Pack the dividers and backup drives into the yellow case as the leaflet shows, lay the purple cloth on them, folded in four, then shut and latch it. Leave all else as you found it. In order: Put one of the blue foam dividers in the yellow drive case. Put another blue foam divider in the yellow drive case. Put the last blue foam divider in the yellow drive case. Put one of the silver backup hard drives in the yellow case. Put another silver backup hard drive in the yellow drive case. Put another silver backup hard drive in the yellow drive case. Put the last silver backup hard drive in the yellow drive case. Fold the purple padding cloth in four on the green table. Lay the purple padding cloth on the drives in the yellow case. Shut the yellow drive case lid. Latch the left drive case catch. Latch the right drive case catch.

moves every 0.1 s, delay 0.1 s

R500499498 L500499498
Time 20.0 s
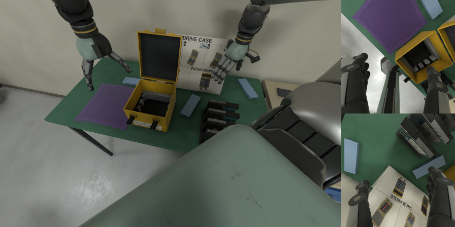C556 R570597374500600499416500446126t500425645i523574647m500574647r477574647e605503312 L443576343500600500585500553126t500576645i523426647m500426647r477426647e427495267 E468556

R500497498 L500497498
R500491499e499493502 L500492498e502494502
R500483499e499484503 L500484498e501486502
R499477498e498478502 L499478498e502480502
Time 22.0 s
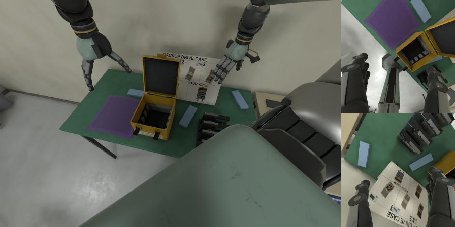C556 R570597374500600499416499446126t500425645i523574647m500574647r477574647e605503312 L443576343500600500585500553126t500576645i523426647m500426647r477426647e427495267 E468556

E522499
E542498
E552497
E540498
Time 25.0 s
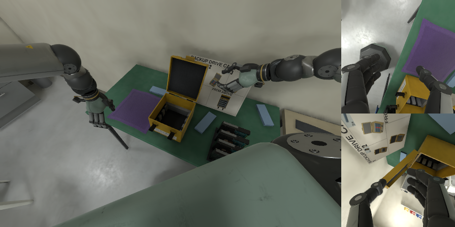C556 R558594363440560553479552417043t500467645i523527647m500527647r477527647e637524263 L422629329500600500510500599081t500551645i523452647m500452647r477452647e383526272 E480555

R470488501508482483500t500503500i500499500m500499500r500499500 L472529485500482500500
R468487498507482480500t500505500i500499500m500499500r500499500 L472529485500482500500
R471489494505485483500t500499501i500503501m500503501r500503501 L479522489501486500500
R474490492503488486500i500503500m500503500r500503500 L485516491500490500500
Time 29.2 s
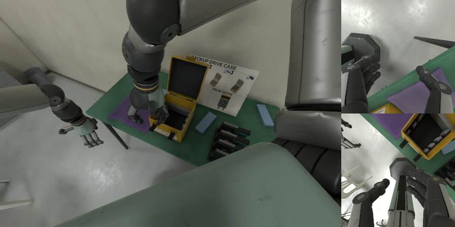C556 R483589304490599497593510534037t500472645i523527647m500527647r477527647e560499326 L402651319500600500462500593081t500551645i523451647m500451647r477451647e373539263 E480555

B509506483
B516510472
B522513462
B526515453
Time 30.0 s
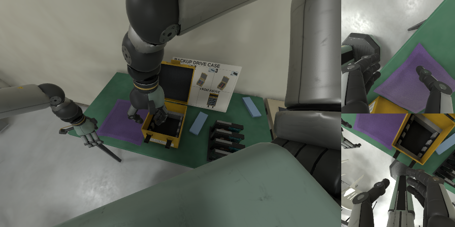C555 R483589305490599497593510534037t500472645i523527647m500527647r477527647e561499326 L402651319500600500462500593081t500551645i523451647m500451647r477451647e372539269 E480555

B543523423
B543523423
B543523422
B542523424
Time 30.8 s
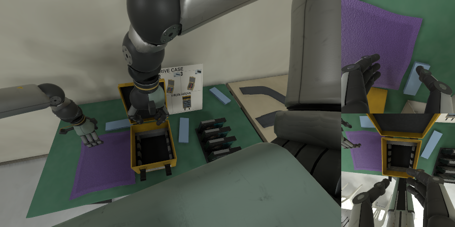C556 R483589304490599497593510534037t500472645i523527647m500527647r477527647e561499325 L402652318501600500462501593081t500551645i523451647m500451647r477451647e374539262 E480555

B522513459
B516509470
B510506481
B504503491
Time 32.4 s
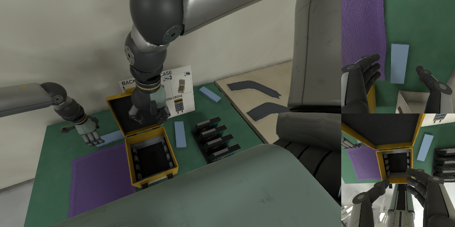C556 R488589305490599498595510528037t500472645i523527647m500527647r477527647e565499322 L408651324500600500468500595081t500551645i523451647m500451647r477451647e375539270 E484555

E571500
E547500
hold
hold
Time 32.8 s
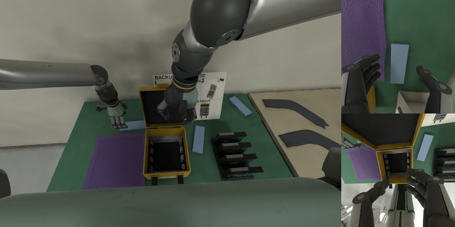C556 R508589306490599500599510502037t500472645i523527647m500527647r477527647e588499301 L436651346500600500494500600081t500551645i523451647m500451647r477451647e391539303 E499555

hold
hold
hold
hold
R495505498 L499507500t500498500i500501500m500501500r500501500
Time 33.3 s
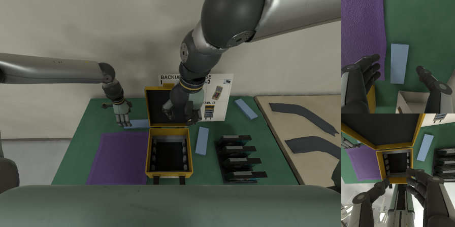C556 R509589306490599500599510500037t500472645i523527647m500527647r477527647e589499300 L438651347500600500496500600081t500551645i523451647m500451647r477451647e392539304 E500555

R488512498 L498516501t500499500i500500499m500500499r500500499
R483517498 L496523501500499500500t500495500i500502500m500502500r500502500
R480519498 L495527502t500499500i500501500m500501500r500501500
R482517497 L497527501
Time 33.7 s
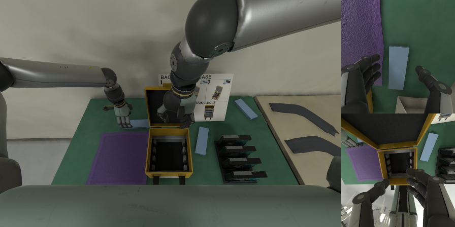C556 R502596305490600500600510500037t500472645i523527647m500527647r477527647e581502305 L436661348500600500495501600078t500548645i523453647m500453647r477453647e393545306 E500555

R487513497 L499524500t500496500i500503500m500503500r500503500e503523503
R494507497 L500520499t500501500i500501500m500501500r500501500e502520501
R499501498500500501500 L500515498t500497500i500504500m500504500r500504500e503515502
L502508498t500495500i500506500m500506500r500506500e504509503
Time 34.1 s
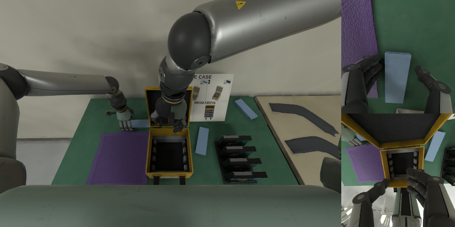C556 R499600305490599500599510500037t500472645i523527647m500527647r477527647e576504307 L436670348500600500495500600075t500547645i523454647m500454647r477454647e394553306 E500555

Lt500491500i500509500m500509500r500509500
Lt500490500i500512500m500511500r500511500
Lt500490500i500512500m500511500r500511500
Lt500494500i500510500m500505500r500505500
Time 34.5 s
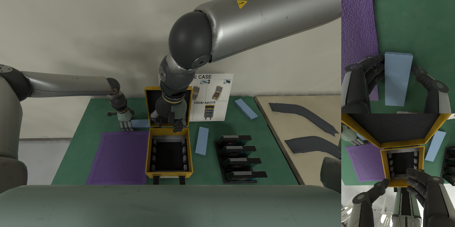C556 R499600305489599500599511500037t500472645i523527647m500527647r477527647e576504307 L436671348500600499495501600055t500538645i523464646m500465647r477465647e394553307 E500555

Lt500500499i500505500m500499500r500499500
L500500499t500499499i500501500m500501500r500501500
Lt500493499i500503500m500504500r500504500
Lt500488498i500505499m500507499r500507499
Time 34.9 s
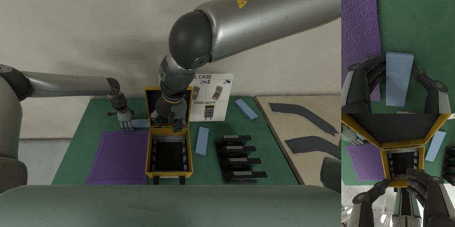C556 R499600305489599500599511500037t500472645i523527647m500527647r477527647e576504307 L436671348500600500495500600054t500538645i523466646m500466647r477466647e394553307 E500555

L500498499t500485497i500507499m500508498r500508498
L500491499i500508499r500508498
L500482499t500486498m500508499r500508499
L501473499501499499500t500487498
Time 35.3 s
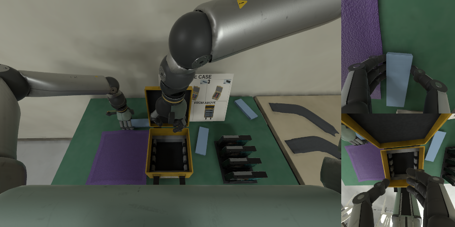C556 R499600305489599500599511500037t500472645i523527647m500527647r477527647e577504307 L436667348500600500495500600048t500534644i523468646m500468646r477468646e393551306 E500555

L501470498500497498500i500506499m500508499r500507499
L499475497499493494500i500506499m500507499r500507499
L498483496499489490500t500488497i500507499m500508499r500508499
L499485491498485485500
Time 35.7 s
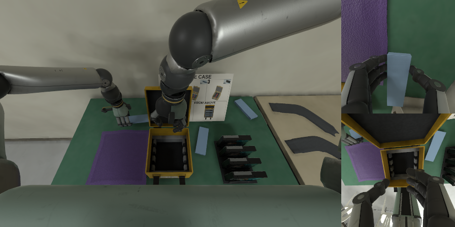C556 R499600305489599500599511500037t500472645i523527647m500527647r477527647e576504307 L436657348509600500485501599044t500532644i523470646m500470646r477470646e385547300 E500555

L499485484497482482500
L501484476496482481500t500489498
L504482469494481481500t500491498i500504499m500505499r500505499
L506480463492481481500t500493499i500503500m500504499r500504499e471504454
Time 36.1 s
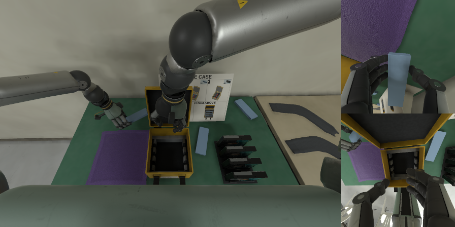C556 R499600305489599500599511500037t500472645i523527647m500527647r477527647e577504307 L437650338536593500460515590041t500531644i523471646m500471646r477472646e371550283 E500555

L509479458491482480500t500495499i500502500m500503499r500503499e471505452
L512477454490483479500t500497500i500501500m500502500r500502500e474504448
L514477452488483480500t500497500e479506448
L518477452487484480500t500498500i500501500e483506451
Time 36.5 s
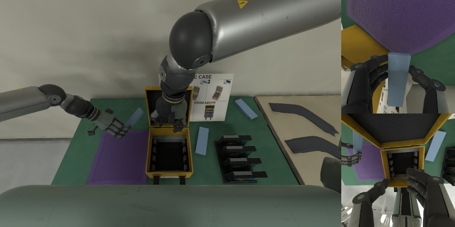C556 R499600305489599500599511500037t500472645i523527647m500527647r477527647e577504307 L442640319562579500446542573043t500532645i523471646m500471647r477471647e359551260 E500555

L521478452486485480500m500502500r500502500
L524478455485487480500i500501500
L528478458483488480500
L533479463482489480500t500496499i500501500
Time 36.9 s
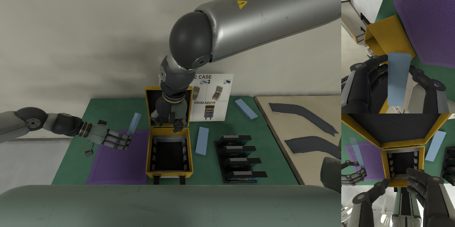C556 R499600305489599500599511500037t500472645i523527647m500527647r477527647e577504308 L453630300582557500450572549044t500533645i523470646m500471647r477471647e356553242 E500555

L536481469483490480500
L540482475482491480500t500495499
L543484483482493480500t500494499i500502500
L545486492482495481500m500503499r500503499
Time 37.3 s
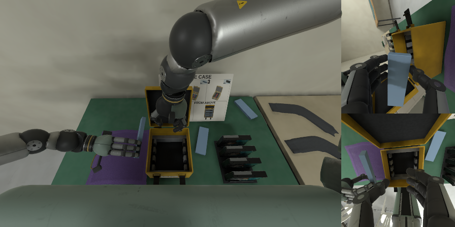C556 R499600305489599500599511500037t500472645i523527647m500527647r477527647e577504308 L472621289597526500474595517045t500533645i523470647m500470647r477471647e356555242 E500555

L546489500483496483500
L545493503488497488500
L542497502493498493500
L533498500i500503499
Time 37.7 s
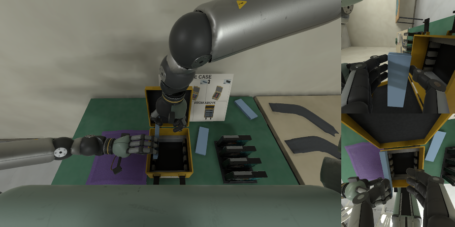C556 R499600305490599500599510500037t500472645i523527647m500527647r477527647e577504307 L489618290599511500489599500044t500533645i523470647m500470647r477471647e360563260 E500555

L523499499t500493498
R501499498 L512500499m500504499
hold
Lt500493499r500504500
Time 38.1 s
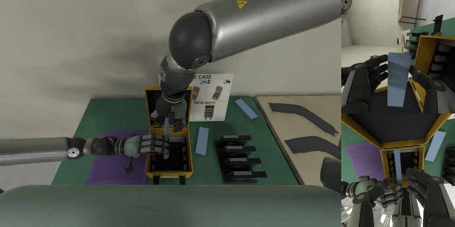C556 R499600305489599500599511500037t500472645i523527647m500527647r477527647e577504308 L495618290599511501489599500044t500532644i523470646m500471646r477471647e363566265 E500555

Lt500492498i500504499r500505499
Lm500505499
Lt500492499
Li500503500r500504499
R502500499 L502500499t500493499m500504499
Lt500494499
R502499498 Lt500495499i500502500m500503500r500503500
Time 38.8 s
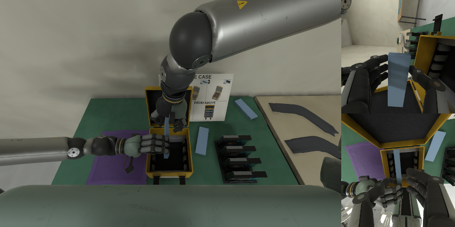C556 R499600305489599500599511500037t500472645i523527647m500527647r477527647e577504308 L495618290599511501489599500043t500532645i523471646m500471646r477471646e363566265 E500555

Lr500502500
R501499499 Lt500496500m500502500
R501503499t500504500i500496500m500497500r500497500 Lt500497500i500501500
R500510498t500502500i500499500m500499500r500499500 Lt500498500
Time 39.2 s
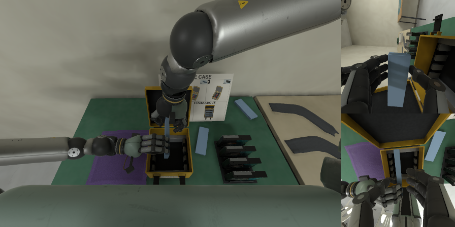C556 R499600305489599500599511500036t500472645i523526647m500526647r477526647e577504308 L495618290599511501489599500044t500532645i523470647m500471647r477471647e363566265 E500555

R500516497499499501500t500506498i500497499m500497499r500497499 L501499499m500502500r500501500
R500520497499499502500t500502500i500498500m500498500r500498500
R501519497t500502500m500499500r500499500
R500517496500500501500t500506499i500497500m500497500r500497500 Lr500502499
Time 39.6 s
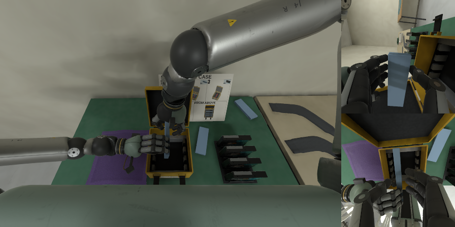C556 R499608304488599499599512501030t500476644i523524646m500524646r477524646e576510311 L495618290599511501489599500045t500533645i523470647m500470647r477470647e363566265 E500555

R500511497500500501500t500502500i500498500m500498500r500498500
Rt500504500i500495500m500495500r500495500 Lt500496499
Rt500503501i500492500m500493500r500493500 Lt500494499
Rt500503501i500495500m500491500r500491500 Lt500493498i500502499m500503499r500503499
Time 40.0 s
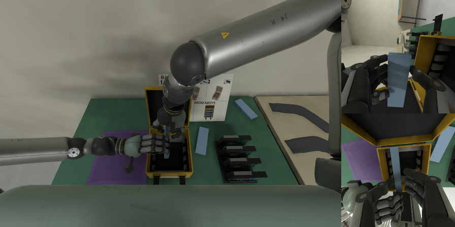C556 R498611304487599499599513501022t500480644i523519647m500519646r477519646e576512312 L495618290599511501489599500045t500533645i523470647m500470647r477470646e363566265 E500555

Rt500504500i500495500m500496500r500496500 Lt500492498i500503499m500504499
Rt500505500i500496500m500496500r500496500 Lr500504500
Rt500505500i500496500m500497500r500497500 Lt500492498i500504499m500505499
Rt500503499i500499500m500498500r500498500 Lr500505499
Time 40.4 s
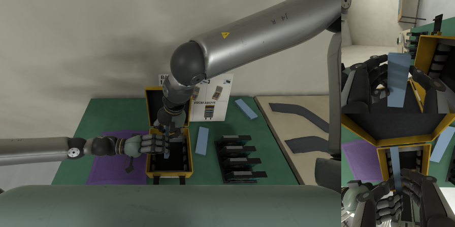C556 R498611304487599499599513501012t500484645i523513647m500514647r477514647e576512312 L495618290599511501489599500044t500532645i523470646m500471647r477471647e363566265 E500555

Rt500507497i500497499m500496499r500496499
Rt500506497 Lt500493499r500504499
R501500499t500504499 Lt500497500i500502500m500502500r500502500
Rr500496499 Lt500501500i500499500m500499500r500499500
hold
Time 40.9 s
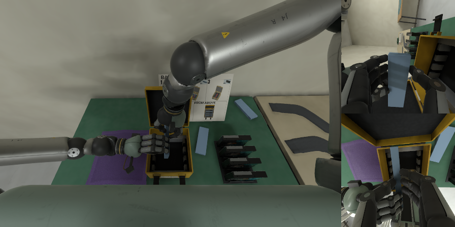C556 R498611304487599499599513501007t500487644i523512646m500512646r477513646e576512312 L495618290599511501489599500044t500533645i523471646m500471647r477471646e363566265 E500555

Li500499500m500498500r500498500
Ri500499500m500498500 Lt500501500i500499500r500498500
Rt500502499r500497499 Li500498500m500498500r500498500
Ri500499500 Lt500504500i500494500m500495500r500494500
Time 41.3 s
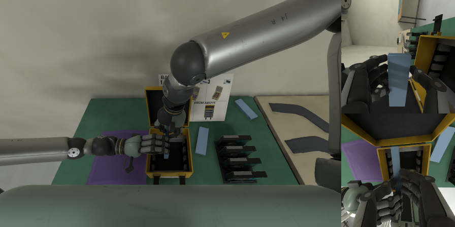C556 R498611304487599499599513501005t500487644i523511646m500511646r477511646e576512312 L495618290599511501489599500048t500535645i523469646m500469647r477470646e363566265 E500555

Rt500503499 Lt500509500i500490500m500491500r500491500
Ri500499500 Lt500511500m500491500r500491500
Rt500498502i500502501m500502501r500503501 Lt500506500i500495500
Rt500497502r500503501
